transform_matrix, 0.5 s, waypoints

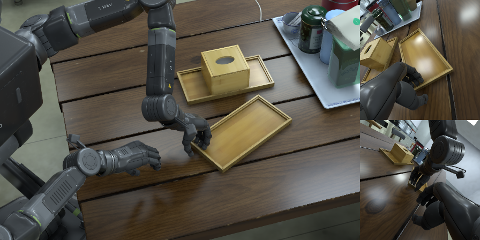R 419 127 828, 14 31 -94, 39 85 34, 30, tips 15 24 124, 21 69 125, 4 69 125, -12 70 122, -27 72 109. L 493 285 776, 9 -12 -99, -32 -95 9, 30, tips 15 -24 124, 21 -69 125, 4 -70 126, -12 -70 122, -27 -72 109. Camera 1062 -646 2077, -38 57 -73, 86 51 -5
right matrix: -0.908 0.394 0.142 0.419 0.418 0.853 0.312 0.127 0.002 0.343 -0.939 0.828; gripper: 0.030; thumb: 0.015 0.024 0.124; index: 0.021 0.069 0.125; middle: 0.004 0.069 0.125; ring: -0.012 0.070 0.122; little: -0.027 0.072 0.109
left matrix: 0.945 -0.315 0.089 0.493 -0.304 -0.945 -0.120 0.285 0.122 0.087 -0.989 0.776; gripper: 0.030; thumb: 0.015 -0.024 0.124; index: 0.021 -0.069 0.125; middle: 0.004 -0.070 0.126; ring: -0.012 -0.070 0.122; little: -0.027 -0.072 0.109

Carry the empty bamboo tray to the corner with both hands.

right matrix: -0.908 0.393 0.143 0.439 0.418 0.853 0.313 0.158 0.001 0.344 -0.939 0.827
left matrix: 0.945 -0.320 0.072 0.517 -0.308 -0.941 -0.139 0.332 0.112 0.109 -0.988 0.811; gripper: 0.029; thumb: 0.015 -0.025 0.124; middle: 0.004 -0.069 0.125
